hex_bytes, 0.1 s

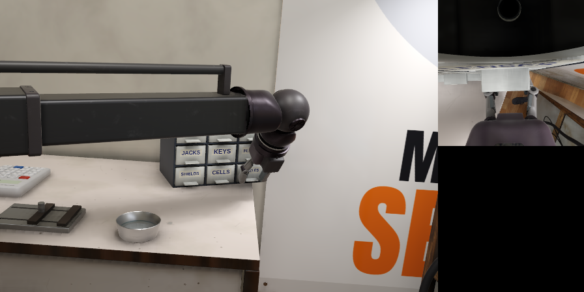R 87 286 889, -21 81 55, 94 1 35, 35. Camera 305, 1 25 97, 100 -6 0

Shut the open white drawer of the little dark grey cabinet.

7B07FE7A380C83E7F77F2
